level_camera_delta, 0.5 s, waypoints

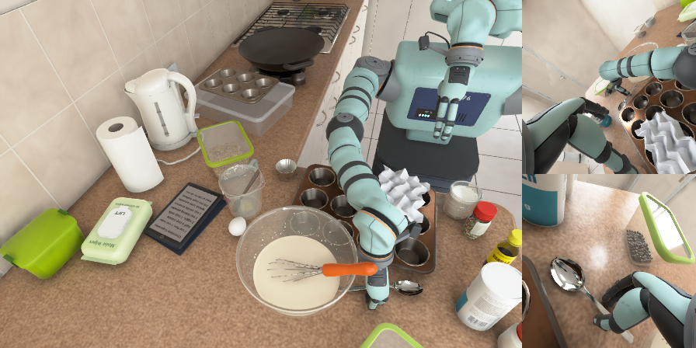R 180 671 313, 3 93 37, -7 37 -93, 22, tips 13 22 105, 17 56 105, 4 57 105. L 347 427 563, 0 100 0, 35 0 94, 81, tips 13 10 103, 18 -89 104, 3 -90 105. Camera 1589, -6 70 71, 100 9 0

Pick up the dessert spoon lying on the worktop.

R498503501500500500484t500510500i500491500m500492500 L500500500
